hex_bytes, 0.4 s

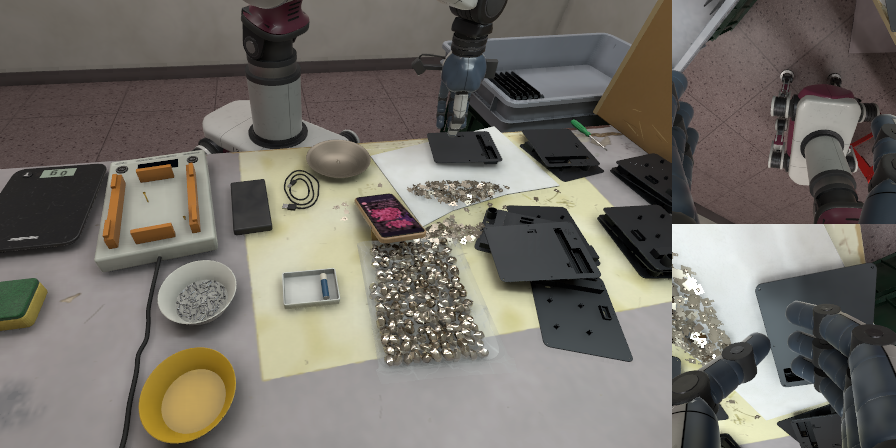R 258 398 690, 7 100 -1, 13 0 99, 12, tips 0 -19 145, 23 11 147, 0 10 147, -23 11 146. L 337 166 992, 0 100 0, -57 0 -82, 126, tips 0 76 145, 23 -74 147, 0 -74 147, -23 -74 147. Camera 489, 3 72 70, 100 -4 0

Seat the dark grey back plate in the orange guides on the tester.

6EB8E68A37EC7E97475A180065680480097A80F80097A80F80098780E7FF7FB800800800800000800800800800800800800800800800800800
